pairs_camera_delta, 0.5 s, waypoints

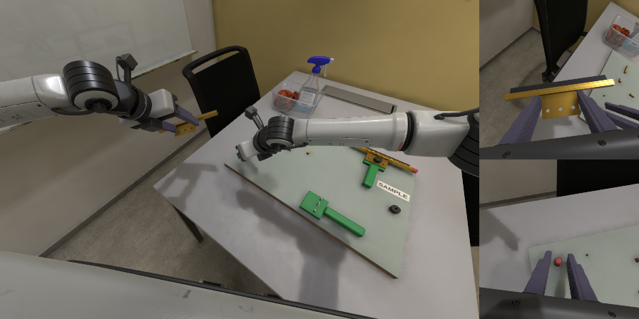R 19 -23 619, -28 14 95, 87 -38 32, 30. L -173 -108 524, 25 4 97, 94 -22 -24, 69. Base. Camera 523, 0 -64 -77

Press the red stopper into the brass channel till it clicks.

R: position x=-2 y=+6 z=+16 rotation rx=+0.7 ry=-0.5 rz=-0.3 grip=-30 | L: position x=+0 y=-1 z=-1 rotation rx=+0.1 ry=+0.0 rz=+0.0 grip=-10 | base forward=+0 left=+0 turn_left=+0.0
